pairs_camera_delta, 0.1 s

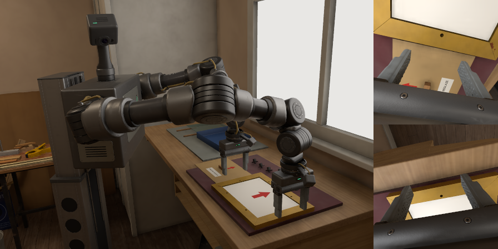R 303 246 875, 5 96 28, -93 15 -35, 80. L 185 171 1153, 5 96 28, -92 15 -35, 80. Base. Camera 556, -5 -96 -28

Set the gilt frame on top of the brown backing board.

R: position x=-1 y=+18 z=+4 rotation rx=+0.0 ry=+0.1 rz=+0.0 | L: position x=+1 y=+19 z=+4 | base forward=+0 left=+0 turn_left=+0.0
